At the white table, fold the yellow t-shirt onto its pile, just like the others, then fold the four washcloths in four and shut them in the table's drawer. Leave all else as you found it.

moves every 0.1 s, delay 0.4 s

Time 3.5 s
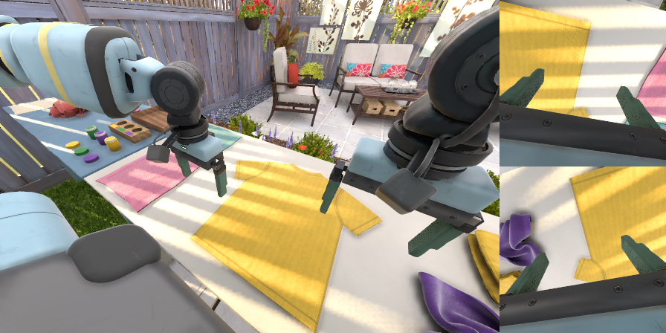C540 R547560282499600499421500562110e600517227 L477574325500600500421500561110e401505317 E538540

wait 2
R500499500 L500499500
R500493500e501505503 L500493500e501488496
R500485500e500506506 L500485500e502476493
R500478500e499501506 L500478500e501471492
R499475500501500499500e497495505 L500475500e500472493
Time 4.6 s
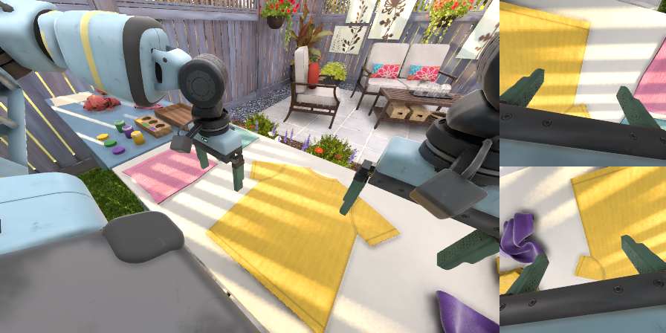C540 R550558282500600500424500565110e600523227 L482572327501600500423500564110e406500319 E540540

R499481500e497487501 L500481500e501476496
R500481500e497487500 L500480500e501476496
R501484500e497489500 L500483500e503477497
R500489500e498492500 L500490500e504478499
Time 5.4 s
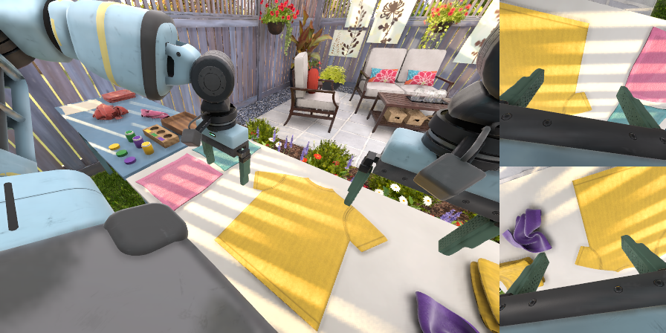C540 R553559286500600500424500564110e601531232 L485573331501600501423500564110e411497320 E540540

hold
hold
B500504500
B500510500
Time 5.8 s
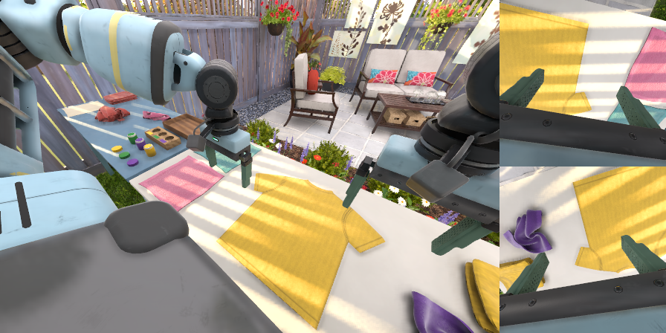C540 R554561286499600499423500564110e601534233 L486575331501600500423500564110e412498320 E540540

B500517500
B500523500
L499500501 B500528500
B500531500
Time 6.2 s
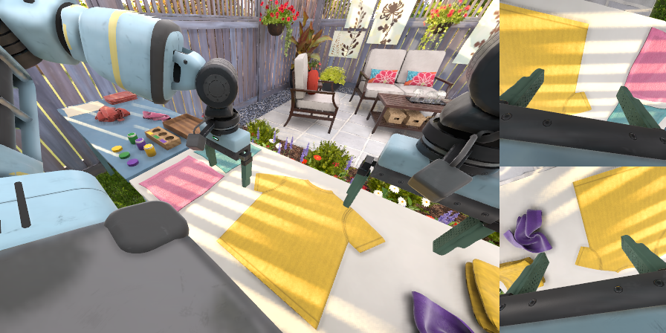C540 R554561286499600499423500564110e600534234 L485575331500600500423500564110e411498321 E540540

B500533500
B500534500
B500534500
B500531500
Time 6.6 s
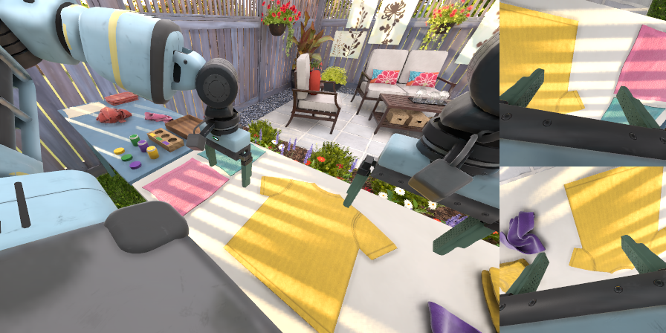C540 R554561286499600499423500564110e600534234 L486575331500600500423500564110e411498322 E540540

B500527500
B500522500
B500517500
B500510500
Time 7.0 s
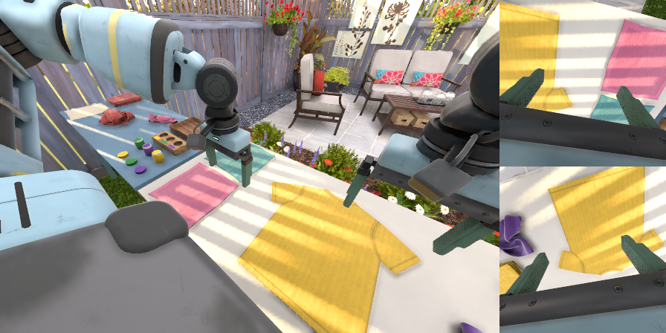C540 R554561286499600499423500564110e600534234 L486575331500600500423500564110e411498321 E540540

hold
hold
hold
hold
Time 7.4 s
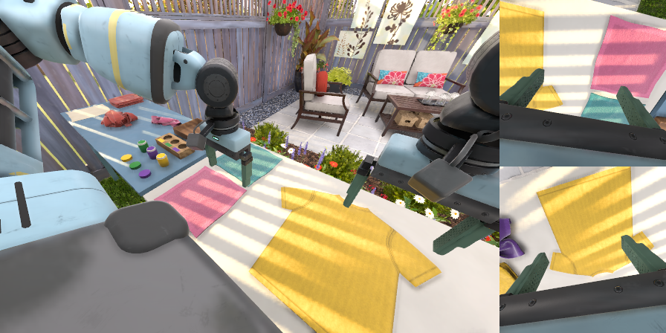C540 R554561286499600499423500564110e601534233 L486575331501600500423500564110e412498320 E540540

hold
E497501
E479506
E449514
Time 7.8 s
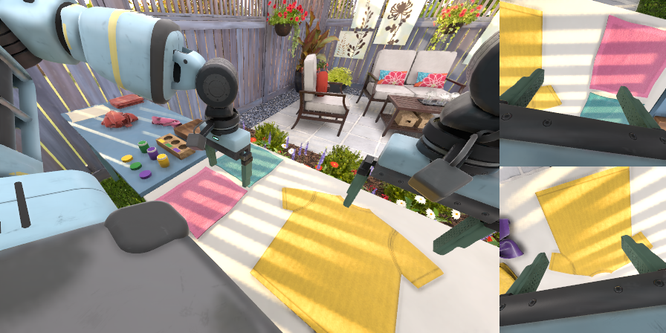C540 R554561286499600499423500564110e601534233 L486575331500600500423500564110e412498321 E540540

E416524
E392531
E384533
E394530
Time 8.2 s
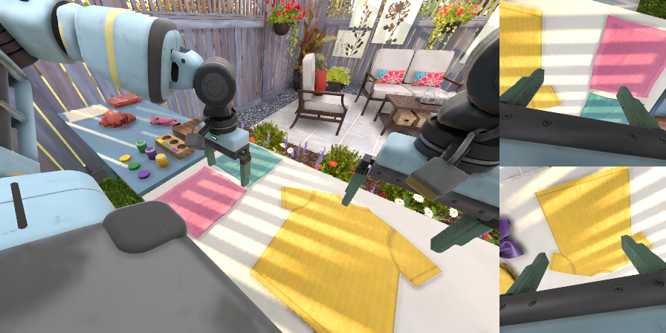C541 R551561289499600499421500561110e601533237 L481574331500600500420500560110e408498317 E538541

E421522
hold
hold
hold
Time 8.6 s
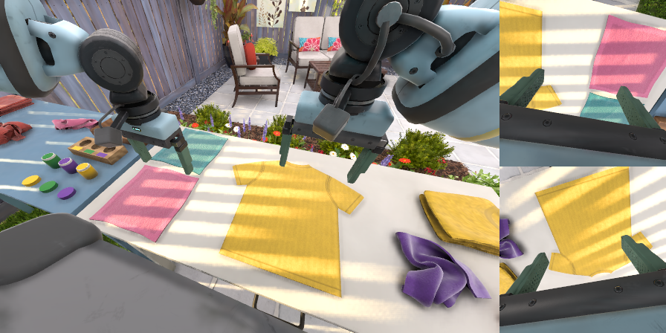C548 R520558307500600499402500521110e587531282 L439572314500600500402500520110e379495270 E512548

hold
hold
hold
hold
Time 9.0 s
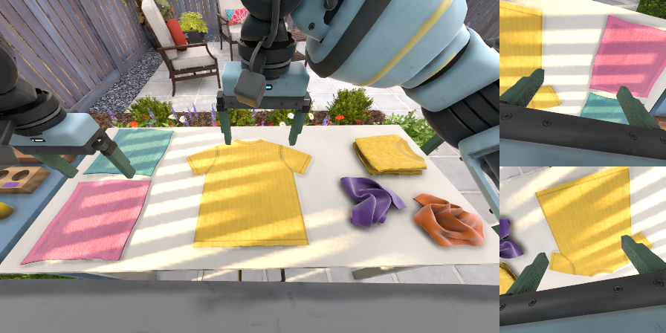C551 R504557310500600499400500500110e575530300 L423571301500600500400500499110e373494245 E500551

hold
L499500502501500500500
L498500504502500500500
L496500507504500500500
L493499510506499499500
L491499513508499499500
L490499516509500500500e496502493
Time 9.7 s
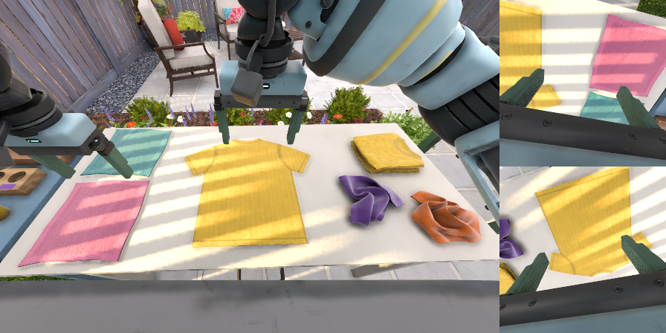C551 R504557310500600499400500500110e574530300 L422570301500600502400500499110e373494244 E500552

L488498519511500500500e496501492
L486496522513500499500e494504490
L485495523514500499500e492506489
L483494525515500500500e492508489
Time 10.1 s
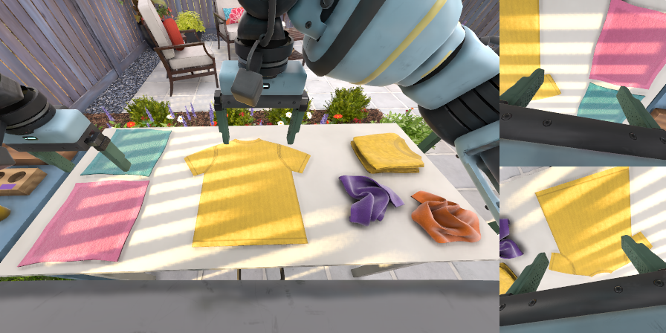C551 R504557310500600499400500500110e574530300 L418570307501599513400501498110e371496242 E500552

L481492526516501500500e491509488
L481491527518501500500e490511486
L480489527519502500500e490512486
L480488526519503501500e489514486
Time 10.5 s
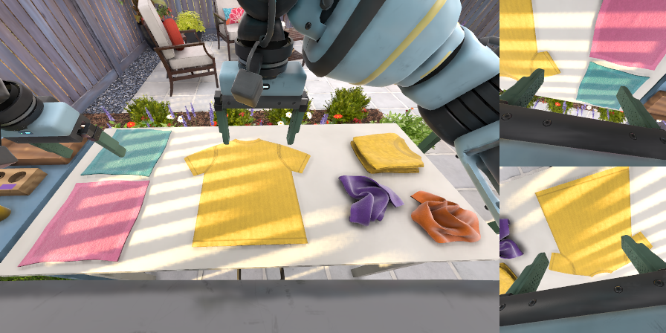C551 R504557310500600499400500500110e574530300 L411568317501594533400502498110e368498237 E500551

L481485526520504501500e489515486
L482485524521505502500e490517486
L484484522521507502500e490519487
L488484520521508503500e489522488
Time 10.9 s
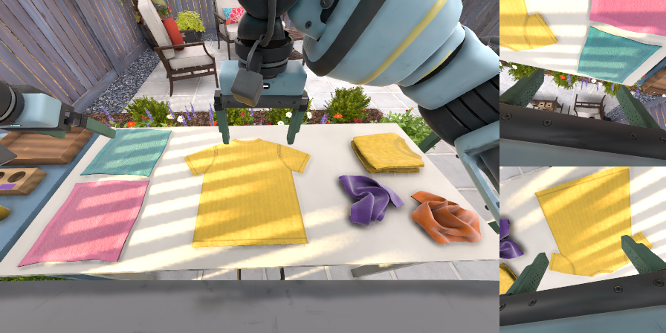C551 R504557310500600499400500500110e574530300 L403563329503582557400501502110e363504231 E500552

L490483518521509503500e491521490
L493485516521510504500e491524491
L496485513521510505500e491527492
L499487511520511505500e492529495
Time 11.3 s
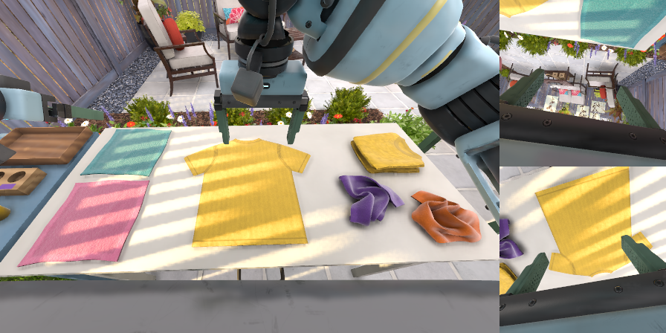C551 R504557310500600499400500500110e574530300 L395556338507560579401496512110e359512226 E500552

L500489510520512505500e492532495
L501493509519512506500e493534497
L502497509519511507500e495537502
L505502509517511508500
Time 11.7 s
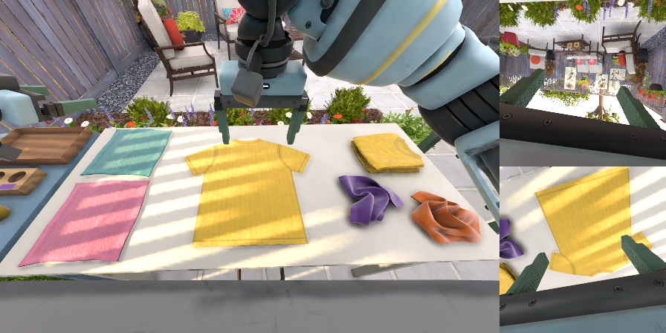C551 R504557310500600499400500500110e574530300 L393550344518535592405483525110e355522223 E500552

L511507509516513509500
L518511509515514510500
L526517509513515511500
L535520508512517512500
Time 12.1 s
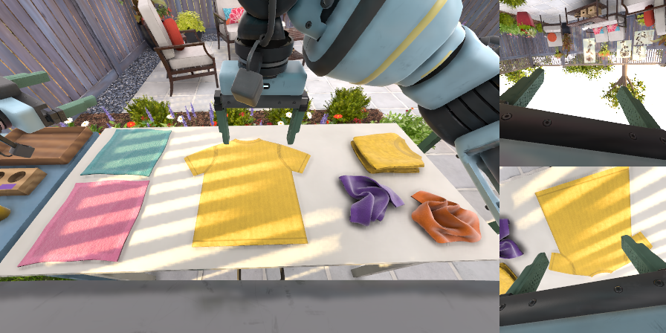C551 R504557310500600499400500500110e574530300 L394549348532512594413465534110e353537223 E500552

L542524506510519514500
L546529504509520516500
L549531501509521518500
L552535499508522519500
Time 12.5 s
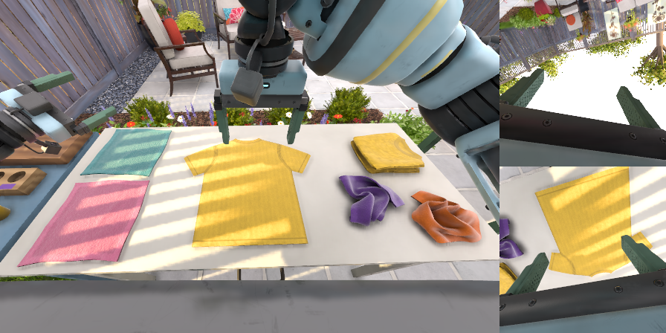C551 R504557310500600499400500500110e574530300 L405555352552500585429444543110e354552231 E500552

L551537497506522520500
L549539495506522522500
L544539494506521523500
L538539494505521524500
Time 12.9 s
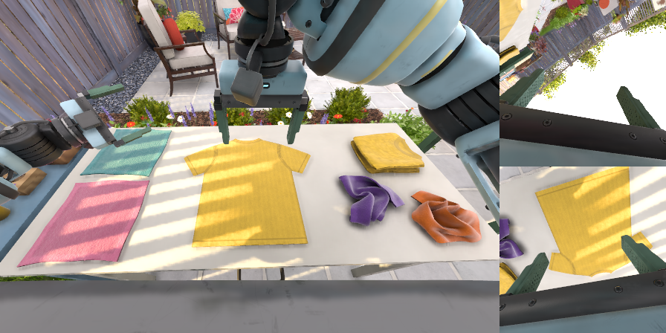C551 R504557310500600499400500500110e574530300 L426569353576507565463423552110e359560245 E500552

L532540494504521525500
L525538495504519526500
L517536496504518527500
L509533499504517527500
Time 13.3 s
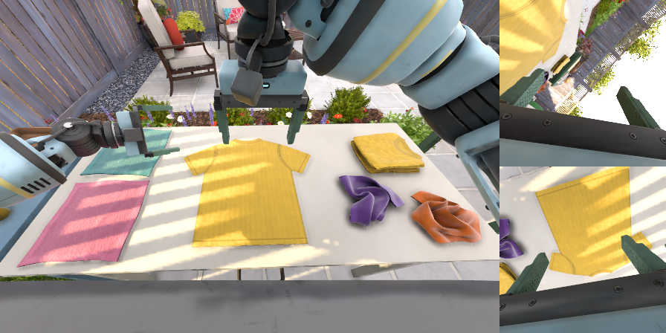C551 R504557310500600499400500500110e574530300 L446587351587532539509414550110e367563259 E500552

L503530502504515526500
L497525504504513526500
L492520506505512526500
L488515508505510525500e517481519
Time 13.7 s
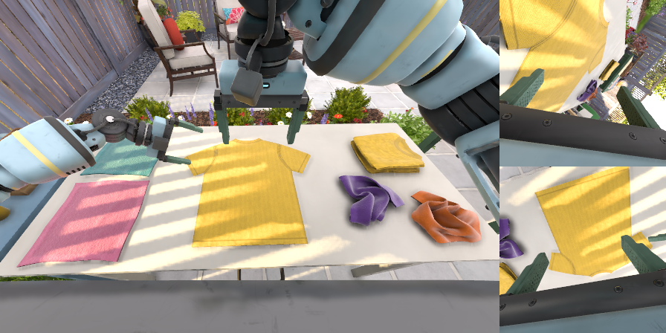C551 R504557310500600499400500500110e574530300 L454602349576563518554424537110e376560272 E500552

L485511510504509523500
L484506512504508522500
L483503512504506521500
L483499512504505519500
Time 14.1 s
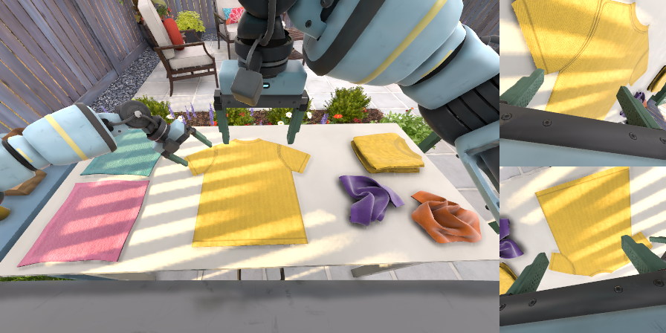C551 R504557310500600499400500500110e574530300 L452612352549586511584450520110e384554281 E500552

L484497511504504516500
L486496510503503514500
L488495509503502512500
L490495507502502510500
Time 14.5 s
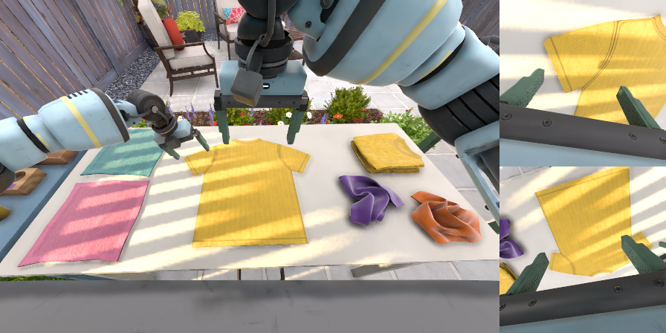C551 R504557310500600499400500500110e574530300 L444613357521597513597478508110e390548287 E500552

L493496506502501507500
L496498504501500504500
L497499502501500502500
hold
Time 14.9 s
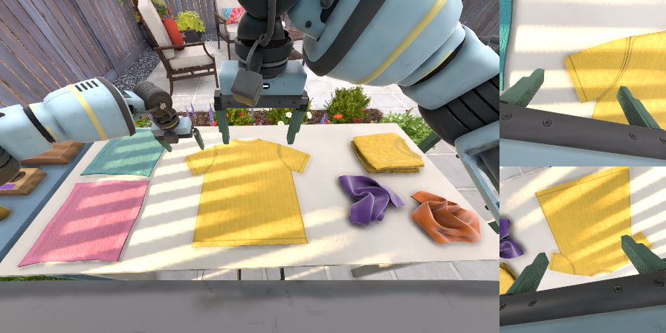C551 R504557310500600499400500500110e574530300 L439611360504599516600496504110e393544289 E500552

hold
hold
R499504499500504500500e501494499
R497508499500508500496e503490498 L500500500500500500496
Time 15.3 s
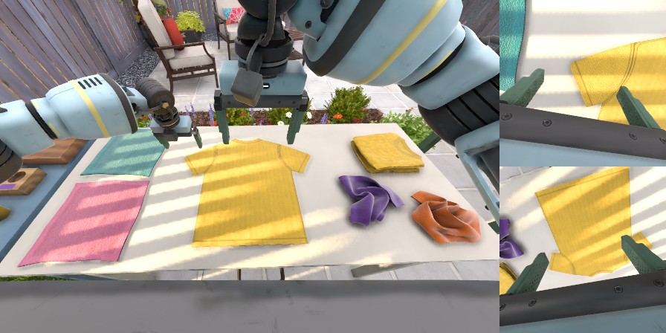C551 R504557310500600499400500500110e574530300 L437611362500598518600500503110e394544290 E500552

R495512498500513500500e504485497 Le501497501
R494515497500517500500e502484497 L500500500500500500494
R493516496500518500497e500491499
R493517496500519500495e497499501 L500502499499500500497
R492517496500519500500 L500502500
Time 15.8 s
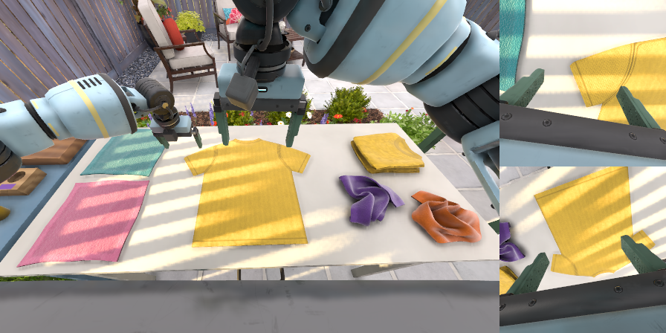C551 R503559310500600499400500508106e575525299 L437610361500598518600500504106e394543290 E500552

R492516496500518500497 L500501500500500500497
R492515496500518501500
R493515496500518500497 L500501500
R493516496500518500500
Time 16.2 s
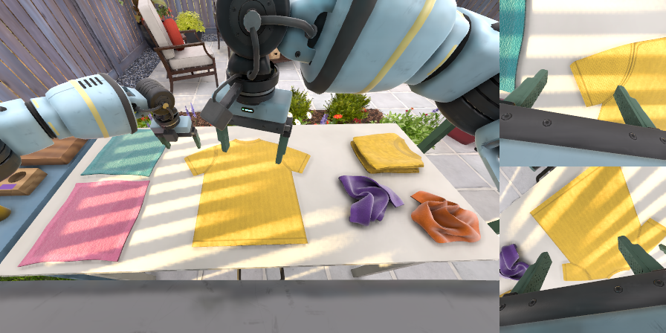C551 R500566308500600499407500536101e574524299 L437611361500599517600500504100e395543290 E500552

R492515496500518500497 L500501500500500500495
R492515495500519500500 L500501500
R492515495500519500500 L500502500500500500497
R492515495500518500500
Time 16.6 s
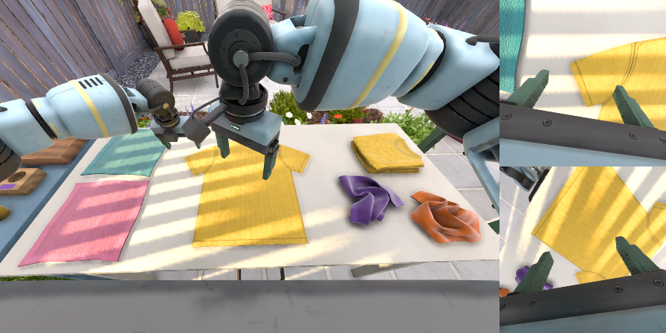C551 R496573307500600499420501560095e572527300 L437611361500599517600500504097e395543290 E500552

R492514496501518501495 L500501500
R492513496501519501500 L500501500
R492513495500518500497 L500501500500500500495
R492514494500518500500e492503501 L500501500
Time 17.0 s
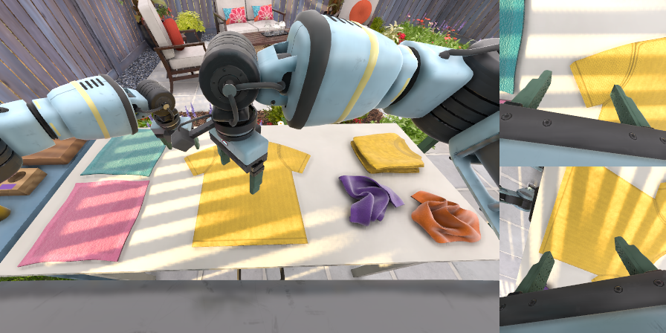C551 R493580305500600499440501580092e569529300 L437612361500599517600500504089e395543290 E500552

R492514495500518500500e492502501 L500501500500500500497
R492513495500519500500e491504501 L501501500
R491512495500519500495e491503500 L500501500500500500497
R491512495500518500500
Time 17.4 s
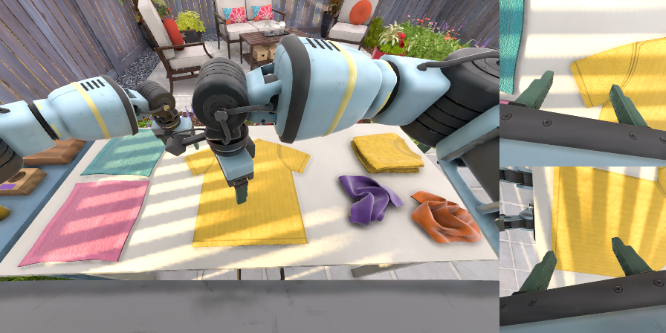C551 R489586302500600500464500593084e566531301 L437612361500599517600500504084e395544290 E500552

R491513494500518500496 L500502500500500500497
R491514494500519500500
R491511495500519501497 L500501500500500500496
R491511494500518501500 L500501500
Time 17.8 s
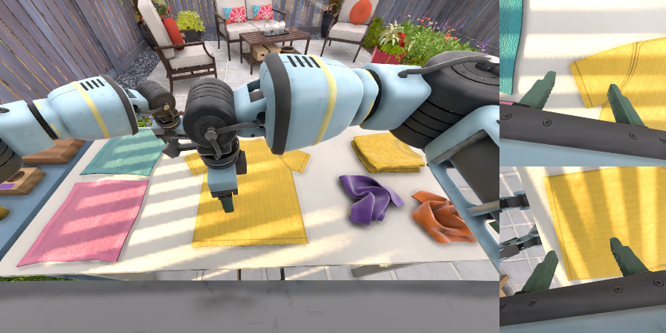C551 R486592301500600500492500600079e562533301 L437613362500598517600500504078e395544290 E500552

R491511494500518500497 L500502500500500500497
R491512494500518500500 L500502500
R491512493500518500496 L500502500500500500497
R491511493500518500500 L500502500
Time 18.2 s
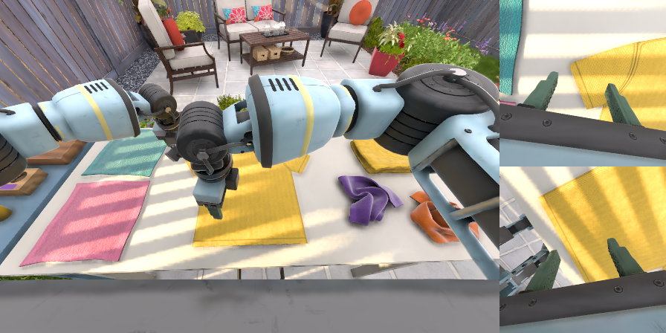C551 R482598298500600500521500598072e558536301 L437614362500599517600500504071e395545290 E500552

R490510493500519500497 L501502500500500500497
R490511493500519501500 L500502500
R490511493500518501497 L500502500500500500496
R491511493500518500500 L500502500
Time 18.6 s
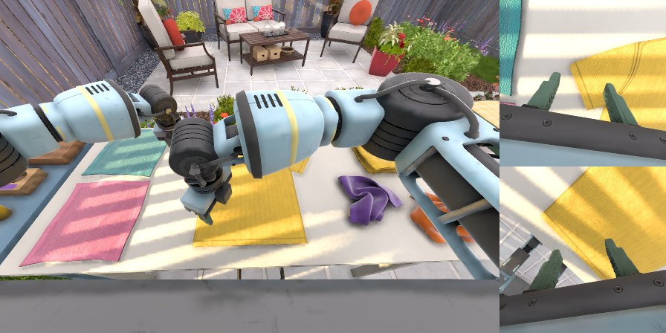C551 R478603295500600500547500589065e553538301 L437615362500599517600500504065e395545290 E500552

R490510493500519500496 L500502500500500500497
R490510492500519500500e487503498 L500502500
R490510492500518500497 L500502500500500500497
R490510493500518500500 L500502500
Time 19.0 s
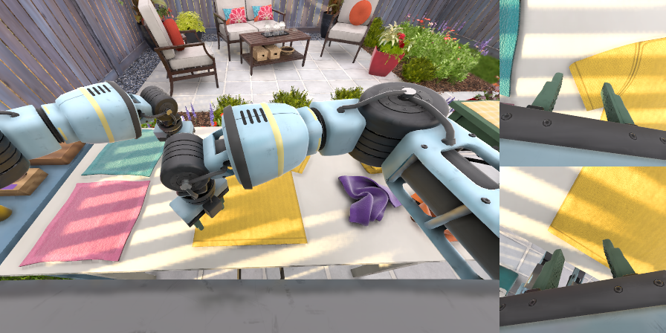C551 R473608292500600500569500572059e548541301 L437616362500599517600500504058e395546291 E500552

R490509492500519501497 L500501500500500499496
R490509492500518501500 L500503500
R490509492500518500497 L500503500500500500497
R489509492500518500500 L500503500
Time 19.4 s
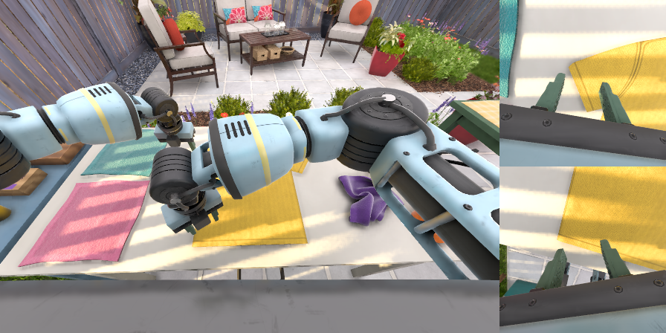C551 R469612289500600500587500549052e543543299 L438617362499599517600500504053e395546290 E500552

R490509492500518500500 L500502500
R492507493500515500500 L500502500
R494504495500511500500
R497502498 L500501500
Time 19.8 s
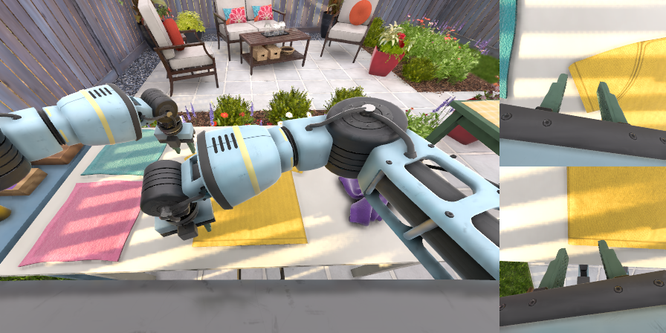C551 R465616285500600500597500523046e538546298 L438618362500599517600499504046e395546290 E500552

R499501500500501500497
R500500500
hold
hold
